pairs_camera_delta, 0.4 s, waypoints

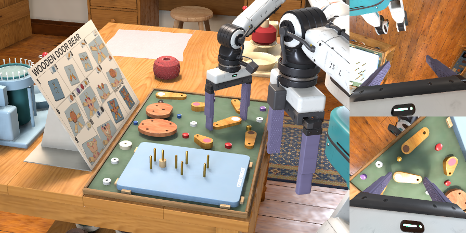R 153 11 1700, -1 89 45, -85 23 -48, 113. L 204 89 1039, -1 89 45, 21 44 -87, 128. Camera 1601, 1 -89 -45

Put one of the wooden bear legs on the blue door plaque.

R: grip=-26
